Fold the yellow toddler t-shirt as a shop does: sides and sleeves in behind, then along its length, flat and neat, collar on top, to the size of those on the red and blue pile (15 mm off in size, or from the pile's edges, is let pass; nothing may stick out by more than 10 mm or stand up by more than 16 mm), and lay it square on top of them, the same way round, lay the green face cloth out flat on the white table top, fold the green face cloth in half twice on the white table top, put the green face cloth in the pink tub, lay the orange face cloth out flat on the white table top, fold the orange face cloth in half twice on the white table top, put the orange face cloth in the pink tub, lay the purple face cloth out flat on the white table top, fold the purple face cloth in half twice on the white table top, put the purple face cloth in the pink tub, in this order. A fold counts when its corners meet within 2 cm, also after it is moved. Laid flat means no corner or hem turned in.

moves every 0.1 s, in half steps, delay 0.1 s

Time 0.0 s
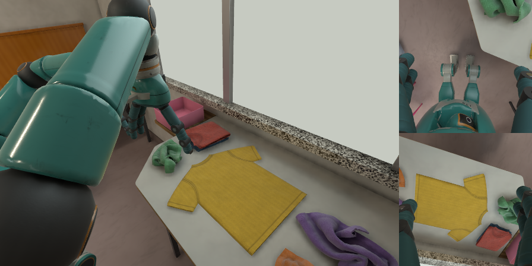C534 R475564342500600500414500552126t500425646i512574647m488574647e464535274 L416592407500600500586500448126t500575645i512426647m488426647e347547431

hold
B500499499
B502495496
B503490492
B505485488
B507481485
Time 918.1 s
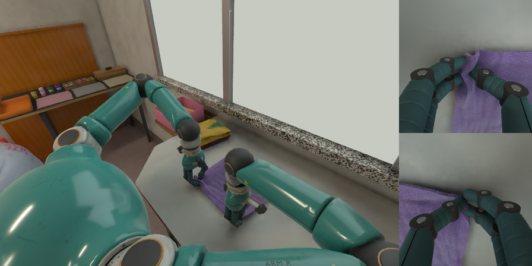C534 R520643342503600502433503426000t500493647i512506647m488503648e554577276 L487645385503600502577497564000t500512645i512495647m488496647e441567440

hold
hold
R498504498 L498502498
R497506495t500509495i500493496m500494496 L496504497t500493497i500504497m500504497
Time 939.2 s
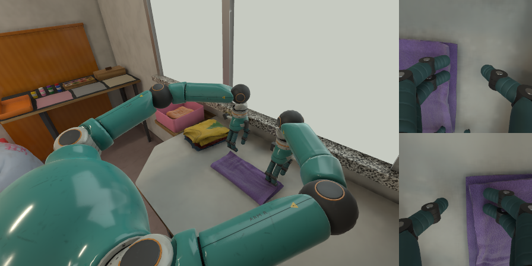C534 R563642381500600499423499436046t500468645i512531647m488531647e552582307 L532635425500600500577500564040t500529645i512472646m488472646e458574428

L500500500
hold
R500498500 L500498500
R500494500 L500496500
R500488500 L498492500i500499500
R500484500 L498490502
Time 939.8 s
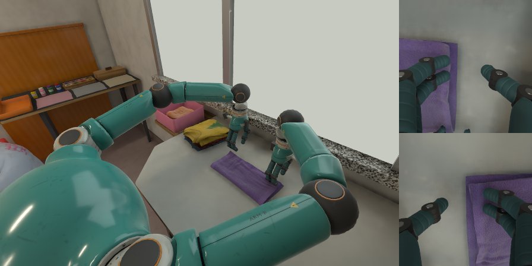C534 R563641381500600499423499436046t500468645i512531647m488531647e552582307 L532634425500600500577500564040t500529645i512472646m488472646e458574428

R500484500 L496488501t500501500m500499500
R500488500502494500500 L496488501
R498492500502486500500 L496488499i500499500
R496494497502480500500 L494488499
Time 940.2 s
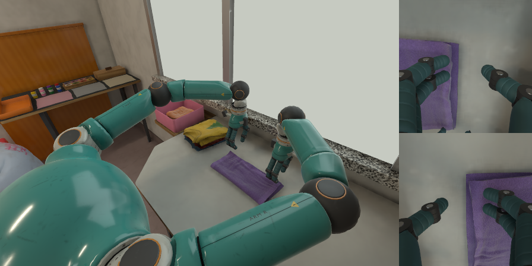C534 R563638381500600500425500434046t500468645i512531647m488531647e552581307 L531632425500600500577500564041t500530645i512471646m488471646e457573428

R497494495500478500500 L494488501t500501500m500499500
R495494493500476500500 L493488503
R493494493502474500500 L491488502i500499500m500499500
R492494490502474500500 L489488502498500498500
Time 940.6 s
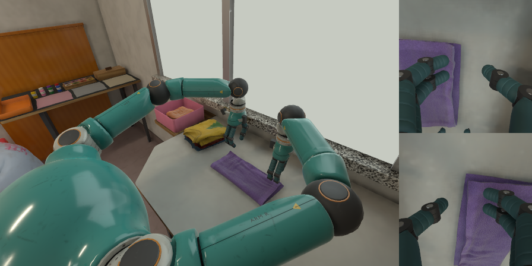C534 R561637380499600500438500422046t500468645i512531647m488531647e552580306 L530629425500600500577500564043t500531645i512471646m488471646e456571429

R490496490502474500500 L489488502497500495500
R488496489502472500500e503492486 L489488504495500495500
R488496487502472500500 L487488504495502495500t500501500i500499500m500499500
R490494488502472500500 L485488503495502493500
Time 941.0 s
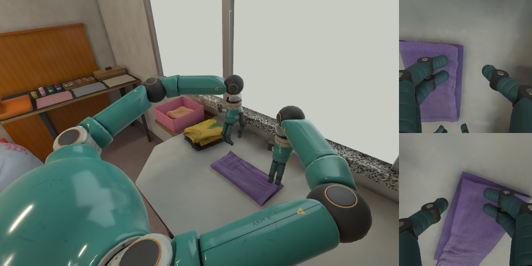C534 R559636378499600501455501411046t500468645i512531647m488531647e553580303 L528626426504600498577499564044t500531645i512470646m488470646e452570432

R490498488502470502500 L483490505495500493500
R492498490502470502500 L482490507495500493500
R493498493502470500500 L482490507495502493500t500501500i500499500m500499500
R493500493502468498500 L480490506495502493500
